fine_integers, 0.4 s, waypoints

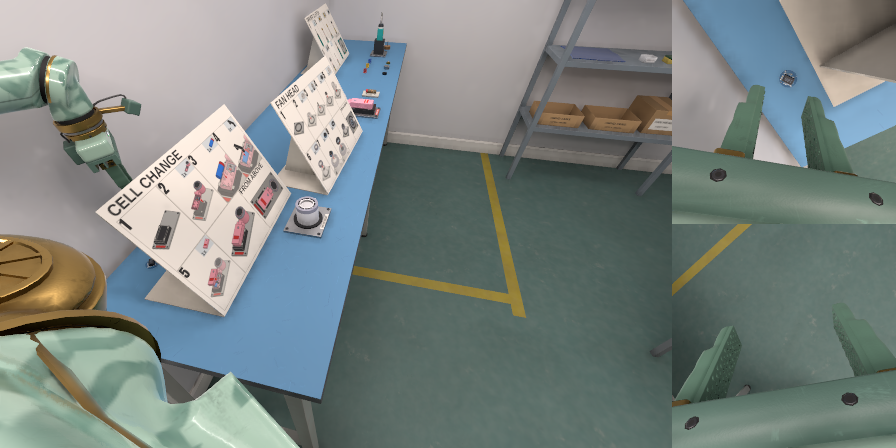R 634 -193 342, 46 1 -89, 1 -100 0, 74. L 247 704 208, 9 -3 -100, -28 -96 0, 32. Base. Head 40 44. Camera 134 53 586, 55 46 -69, 64 -77 0
63355,-19343,34182,-30440,-189,-7457,7402,24687,70428,20806,30920,-4370,1466,3153,0,0,0,6990,7677

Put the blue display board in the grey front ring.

63359,-19361,34148,-30445,-184,-7457,7402,20576,69338,5236,30402,-7826,149,3153,-17,19,-4,6981,7677
